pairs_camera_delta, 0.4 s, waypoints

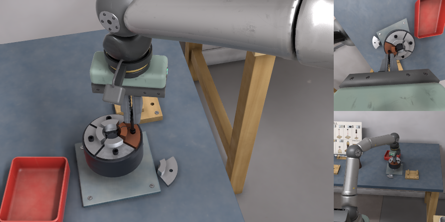R -57 6 809, -1 64 77, -100 -7 4, 4. Camera 768, 1 -64 -77

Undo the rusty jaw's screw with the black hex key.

position x=+5 y=+2 z=-2 rotation rx=-0.4 ry=+30.5 rz=+36.7 grip=-4
